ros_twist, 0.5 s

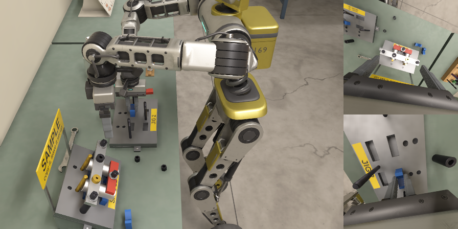R 380 20 48, 0 0 -100, 100 -9 0, 18. L 436 378 310, 0 0 -100, 0 100 0, 110. Base. Camera 355 1099 924, -9 -76 -65, -99 12 0

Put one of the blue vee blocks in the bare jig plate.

right_twist: {linear: {x: 0.000, y: 0.000, z: -0.013}, angular: {x: -0.01, y: 0.00, z: -0.01}}
right_gripper: {position: 0.032}
left_twist: {linear: {x: 0.000, y: 0.000, z: 0.000}, angular: {x: 0.00, y: 0.00, z: 0.00}}
left_gripper: {position: 0.110}
cmd_vel: {linear: {x: 0.000, y: 0.000}, angular: {z: 0.000}}
